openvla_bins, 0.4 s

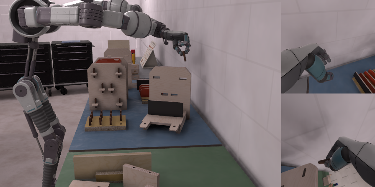R 234 -227 1569, 11 84 -53, 85 -35 -39, 0, tips 21 47 153, 24 71 154, 9 55 79. L 93 -485 2330, 4 97 -22, -100 3 -4, 42, tips 21 -27 153, 34 -89 154, 9 -89 154. Base. Camera 565, -1 -96 -26

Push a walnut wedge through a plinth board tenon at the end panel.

128 128 128 128 128 128 0 128 128 128 128 128 128 128 128 128 128 128 128 128 128 128 90 128 128 128 128 128 128 128 128 128 128 128 128
